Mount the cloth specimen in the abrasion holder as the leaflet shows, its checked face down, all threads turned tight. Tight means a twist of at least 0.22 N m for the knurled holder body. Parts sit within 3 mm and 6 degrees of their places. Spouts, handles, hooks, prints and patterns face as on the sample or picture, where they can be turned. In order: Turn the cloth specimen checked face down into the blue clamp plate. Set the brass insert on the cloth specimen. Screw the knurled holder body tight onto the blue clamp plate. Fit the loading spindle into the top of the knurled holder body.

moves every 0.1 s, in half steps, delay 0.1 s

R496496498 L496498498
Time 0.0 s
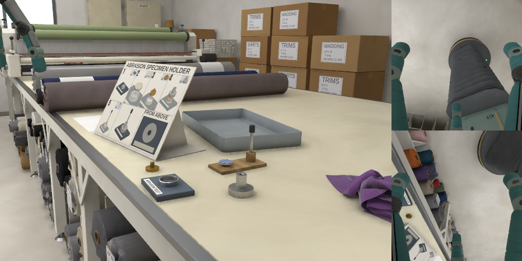C513 R423504391500600500402500521142t500418647i571541647m429541647e446475332 L347502439500600500598500479142t500582647i571459647m429459647e279454424

B502500498
B506500492
B513499483
R499500503 B520498475
B527497467
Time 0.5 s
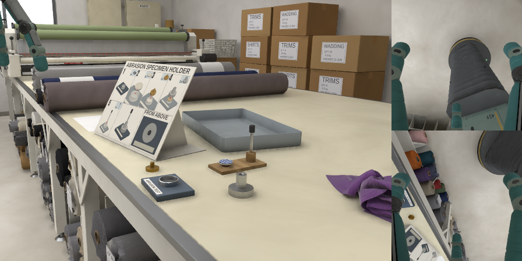C513 R427503390500600500403500525142t500418647i571541647m429541647e448475331 L352502441500600500597500475142t500582647i571459647m429459647e284454430

B532497459
B538496451
B543495444
B547494439
B551494434
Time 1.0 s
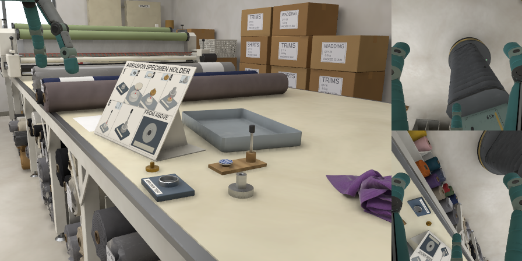C513 R442504387500600500409500542142t500418647i571541647m429541647e452475324 L378502450500600500591500458142t500582647i571459647m429459647e309454451

B555493429
B558493425
B559492423
B561492422
B561492421
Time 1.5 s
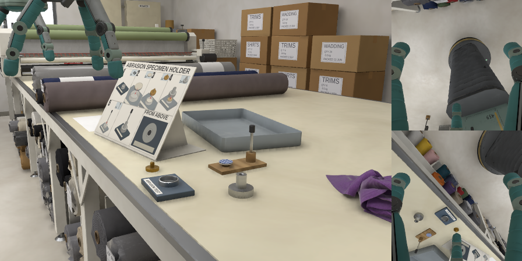C513 R461504378500600500422500563142t500418647i571541647m429541647e456475316 L414503455500600500578500438142t500582647i571459647m429459647e342454469

B561492421
B560492423
R496496498 B559492425
B556493428
B552493432
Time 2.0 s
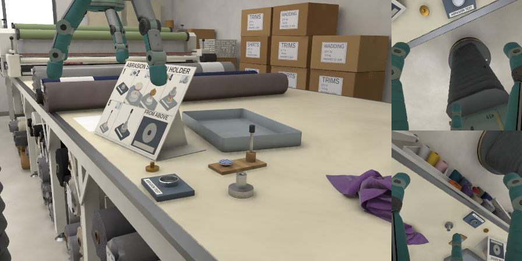C513 R482504360500600500444500583142t500418647i571541647m429541647e458475302 L460503448500600500556500417142t500582647i571459647m429459647e400454484

B548494437
B544495443
B540496449
B534496456
B528497464
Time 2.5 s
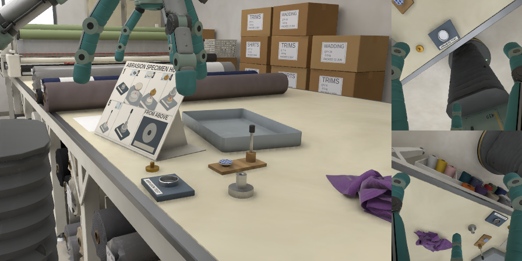C513 R492504346500600500462500592142t500418647i571541647m429541647e456475293 L488502436500600500538500408142t500582647i571459647m429459647e436453483

B522498472
B516499480
B509499489
hold
hold
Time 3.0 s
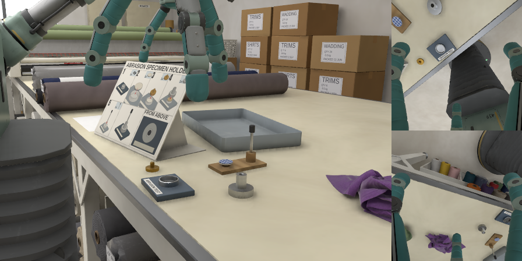C513 R495504341500600500468500595142t500418647i571541647m429541647e456475290 L496502431500600500533500405142t500582647i571459647m429459647e447453482

hold
hold
hold
hold
hold
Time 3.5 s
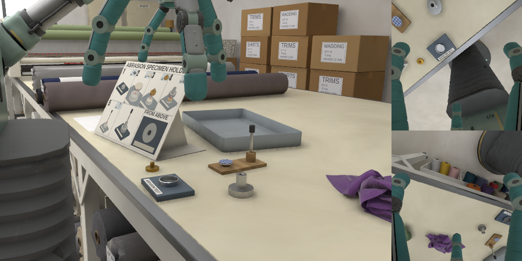C513 R495504341500600500467500595142t500418647i571541647m429541647e456475290 L496503431500600500533500405142t500582647i571459647m429459647e447454481

hold
L500506512t500497500i497502500m503502500
L506518527500498500500t500488500i490506500m510506500
L514540548500496500500t500488500i490506500m510506500
L521554564500494500500t500490500i490505500m510505500
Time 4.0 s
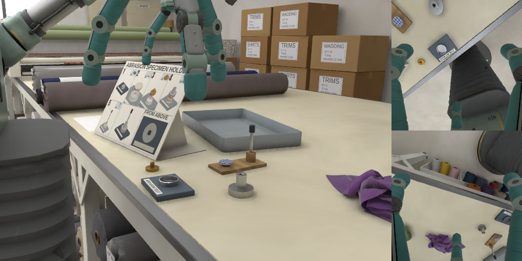C513 R494504340500600500467500595142t500418647i571541647m429541647e456475290 L497505433500600500533500406133t500575647i565463647m435463647e448454483

L525568580500494500500t500493500i491505500m509505500
L528574588500492500500t500494500i490506500m510506500
L529576590500492500500t500495500i490506500m510506500
L529576590500492500500t500494500i491506500m509506500
L530576591499492498500t500493500i490506500m510506500
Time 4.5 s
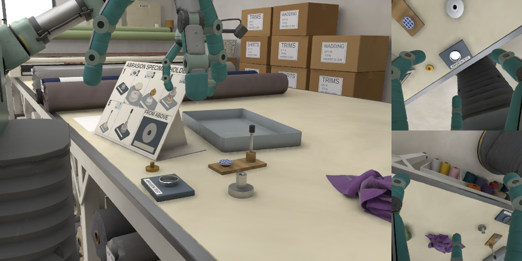C513 R495504341500600500467500595142t500418647i571541647m429541647e456475290 L504522453499600500539500408102t500563647i549472647m451472647e450465498

L530576591499492498500t500492500i490506500m510506500
L530576591500492500500t500492500i490506500m510506500
L530576591502494499500t500492500i490506500m510506500
L529578590502492499500t500492500i489506500m511506500
L529576590502492499500t500492500i495502500m505502500
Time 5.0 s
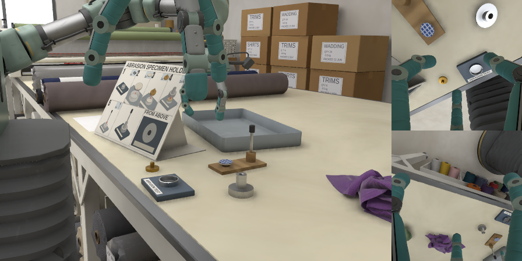C513 R495504341500600500467500595142t500418647i571541647m429541647e456475290 L511538471499600500543500410074t500552647i536479647m464479647e450475507

L528572585500492500500t500489500i495503500m505503500
L527566579500494500500t500488500i497502500m503502500
L520554562i499501500m501501500
L513538546501496497500t500494498i490506497m510506497
L506518527t500496500i499501500m501501500
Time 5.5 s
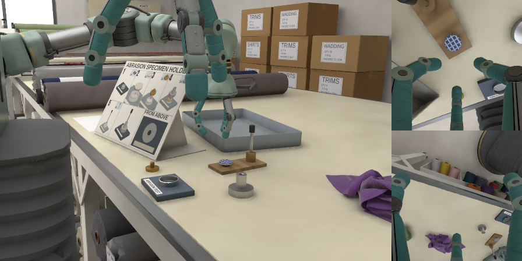C513 R495504341500600500467500595142t500418647i571541647m429541647e456475290 L517554488499600500548500412053t500536647i529483647m471483647e451487513

Lt500494499i493504498m507504498
L497498502500500500500t500498501i503498501m497498501
hold
L497498499
Lt500501500
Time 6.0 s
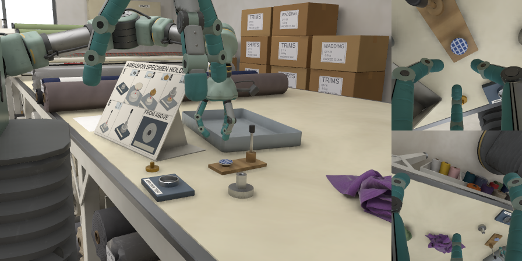C513 R494504341500600500467500595142t500418647i571541647m429541647e456475290 L517554490500600500549500413048t500533647i528484646m472484646e451488513

hold
hold
hold
L496496500
L494494501
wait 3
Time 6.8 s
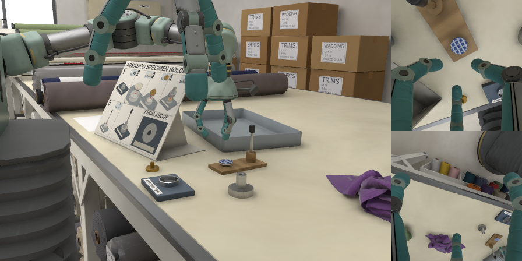C513 R494504341500600500467500595142t500418647i571541647m429541647e456475290 L517554490500600500549500413050t500534647i529484647m472484647e451487514

L502510499
L510524497
L522546494
L528562493
L524572493
L514572496
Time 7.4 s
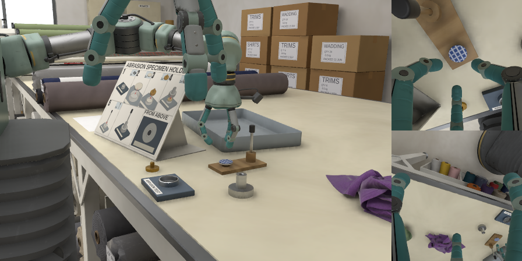C513 R495504341500600500467500595142t500418647i571541647m429541647e456475290 L521563488499600500549500413050t500534647i529484647m472484647e455495509

L504558500
L498540501
L497520502
hold
hold
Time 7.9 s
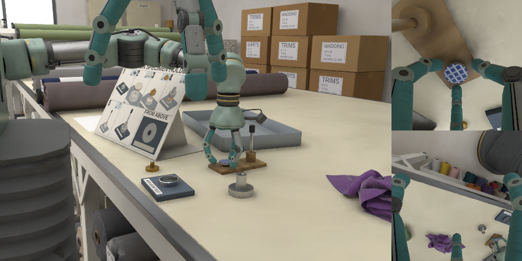C513 R494504341500600500467500595142t500418647i571541647m429541647e456475290 L523573488500600500549500413050t500534647i529484647m471484647e456501509

hold
Lt500495500i496502500m504502500
hold
Lt500495500i496502500m504502500
Lt500495500i496503500m504503500
Lt500495500i496503500m504503500
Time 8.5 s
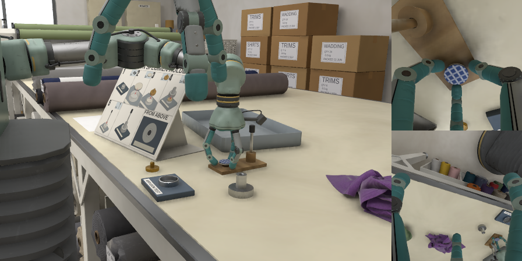C513 R494504341500600500467500595142t500418647i571541647m429541647e456475290 L523573488500600500549500413041t500528647i525486647m475486647e456500509

Lt500495500i496503500m504503500
Lt500495500i495502500m505502500
Lt500497498i496502498m504502498
Lt500495498i493504497m507504497
hold
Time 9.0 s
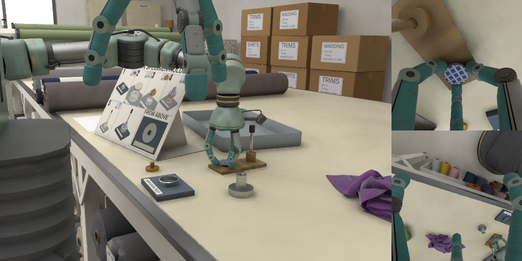C513 R494504341500600500467500595142t500418647i571541647m429541647e456475290 L523573488500600500549500413034t500524647i522487647m478487647e456500509

hold
R503502512506500503500t500504500i497498500m503498500 L497480499
R509508527515500505500t500512500i490494500m510494500 L497462499
R517516546526498508500i490494500m510494500 L496436493494502497500
R523520560533498509500t500510500i491495500m509495500 L494426485486502492500
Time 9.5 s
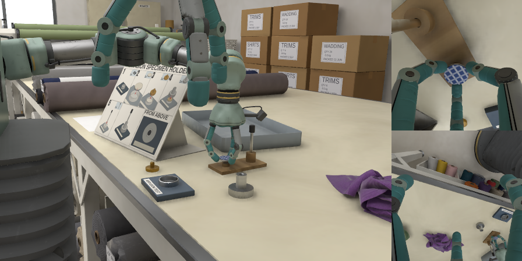C513 R496505345497600507467492594128t500428647i562536647m438536647e459477291 L523568488500600500548500412034t500524647i522488647m478488647e456497509

R527524570538498510500t500507499i491495499m509495499 L494430473474504487500
R527524575541498511500t500506500i491495500m509495500 L493448465465504483500
R527524575544498512500t500505500i491495500m509495500 L492462458461506481500
R528526572544498512500t500506500i490494500m510494500 L491468457458506480500
R528526572542500513500t500507500i490494500m510494500 L492468454457506478500
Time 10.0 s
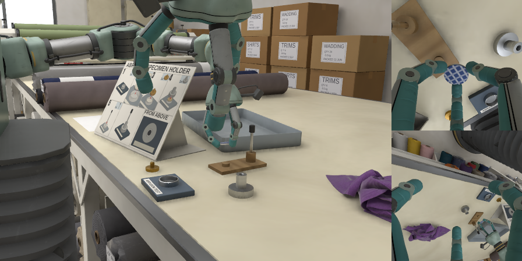C513 R503511361488592537468461586102t500438647i550529647m450529647e465485293 L522557479512596476543473414034t500524647i522488647m478488647e449496519

R528526572541500511500t500508500i490494500m510494500 L491470457457506478500
R527526575541500511500t500508500i490494500m510494500 L493468456457506478500
R527526575543498510500t500508500i490494500m510494500 L491470457457506478500
R529528574541498511500t500508500i490494500m510494500 L492470454457506478500
R529528574541498511500t500508500i495497500m505497500 L492472454457506478500
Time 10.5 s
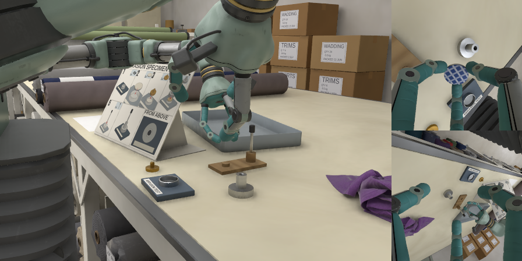C513 R508516376480577561471436572074t500449647i537521647m463521647e470491294 L522551469523583449534444425034t500524647i522488647m478488647e444503527

R529528574541498511500t500512500i495497500m505497500e532528523 L492470454457506478500
R527528575542498513500t500512500i496498500m504498500 L493472456458506480500
R529528574542500513500t500505500i498499500m502499500 L493470456457506478500
R527530575542500513500t500506498i490494497m510494497 L495472455457506478500
R527530575541500511500t500504500i499500500m501500500 L494472453457506478500
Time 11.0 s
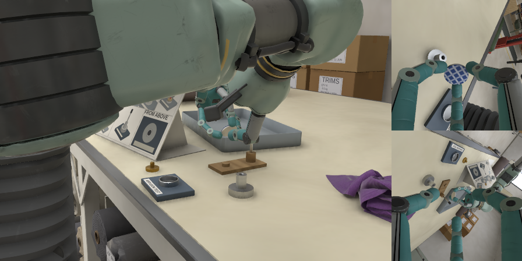C513 R515522393473552581478415548056t500462647i530517647m470517647e476498299 L521544458532558425520419445034t500524647i522488647m478488647e439516532

R527528575543498510500t500506499i493496498m507496498 L494472453457506478500
R527528575541498511500t500511498i489494496m511494496 L493472451457506478500
R527528575542498513500t500500501i503502501m497502501 L494472453457506478500
R526528577542498513500 L494472453458506480500
R526528573541500511500 L494474453458506480500
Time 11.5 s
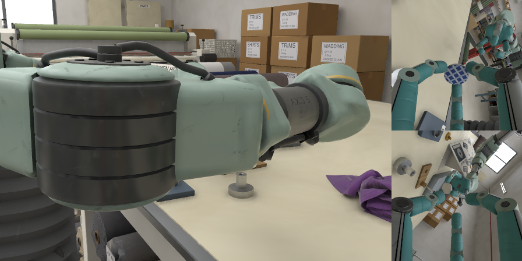C513 R522529411468519593486402515044t500468646i525515646m475515646e487513311 L520537446535523409502403476034t500524647i522488647m478488647e436536528

R520524562533500509500t500498500 L494476457463506480500
R515518547525500507500 L495480464469504483500
R507508528515500505500 L494484478480502489500
hold
R498498504
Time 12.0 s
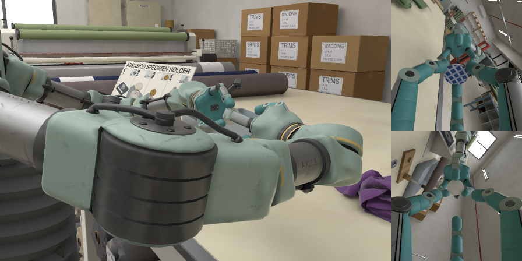C513 R526533421467500594492400497051t500466646i529517647m471517647e491523320 L520533439533500406491400497034t500524647i522488647m478488647e436548522

hold
hold
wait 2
R496494500
R494494501 Li494503497m507502497
hold
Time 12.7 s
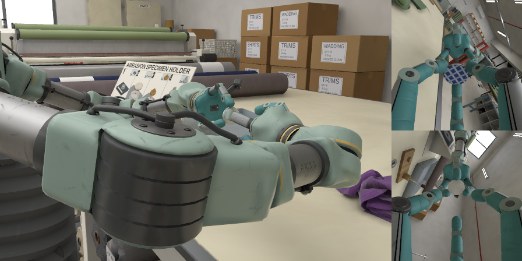C513 R526533421467500594492400497051t500466646i529517647m471517647e491523320 L520533439533500406491400497034t500524647i522488647m478488647e436548522

hold
R497496502
hold
Li493503498m505504498
R495496507
R491498517
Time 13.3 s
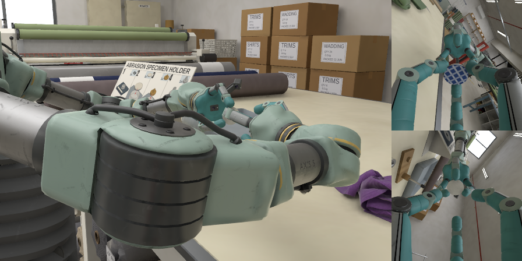C513 R526532421467500594492400497051t500466646i529517647m471517647e491523320 L520533439533500406491400497034t500524647i522487646m478488646e436548522

R487498533
R483502551
R479502560
R480500558
R481498548
